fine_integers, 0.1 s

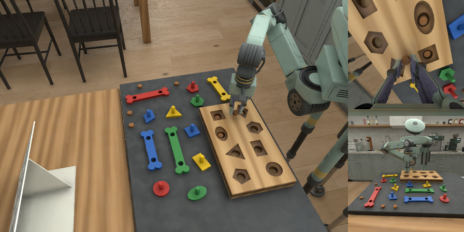R 481 69 80, 1 -1 -100, 100 0 1, 21. Base. Camera 555 789 822, 15 -64 -75, -98 -22 -1
48084,6859,8024,22127,22114,46,2121,0,0,0

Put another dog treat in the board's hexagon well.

43255,9187,7724,22199,22215,-17,1839,-6,-12,-1
